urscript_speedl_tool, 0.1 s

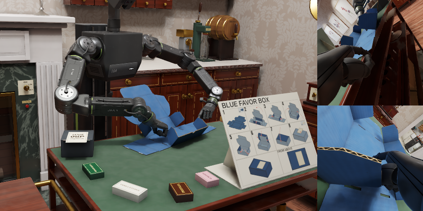R 29 553 1490, 10 99 5, 87 -11 47, 0, tips 28 65 79, 24 92 102, 5 34 53, -9 32 49, -19 32 46. L 263 570 1830, -15 94 -30, 42 33 84, 0, tips 28 -65 80, 24 -92 102, 5 -33 54, -8 -32 50, -18 -31 45. Base. Camera 556, 1 26 97, 100 -4 0

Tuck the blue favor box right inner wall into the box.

speedl(in_tool([0.000, 0.000, 0.000, 0.00, 0.00, 0.00]), a=5) # right
rq_move(255) # right
set_thumb([0.000, 0.000, 0.000]) # right
set_index([0.000, 0.000, 0.000]) # right
set_middle([0.000, 0.000, 0.000]) # right
set_ring([0.000, 0.000, 0.000]) # right
set_little([0.000, 0.000, 0.000]) # right
speedl(in_tool([0.000, -0.099, -0.041, 0.05, -0.02, -0.03]), a=5) # left
rq_move(255) # left
set_thumb([0.000, 0.000, 0.000]) # left
set_index([0.000, 0.000, 0.000]) # left
set_middle([0.000, 0.000, 0.000]) # left
set_ring([0.000, 0.000, 0.000]) # left
set_little([0.000, 0.000, 0.000]) # left
set_base([0.000, 0.000, 0.00])
